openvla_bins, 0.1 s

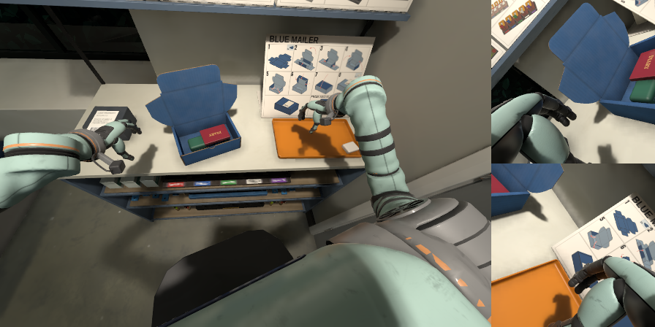R 211 -138 572, -6 51 86, -38 -81 45, 51, tips 13 8 105, 18 71 105, 4 71 105. L -311 -54 458, -5 27 96, -3 96 -27, 66, tips 13 0 104, 18 -78 105, 4 -79 105. Base. Camera 530, 6 -51 -86

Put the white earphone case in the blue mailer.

150 130 130 128 129 130 166 128 128 128 128 128 128 128 128 128 128 128 128 128 128 128 208 128 128 128 128 128 128 128 128 128 128 128 128
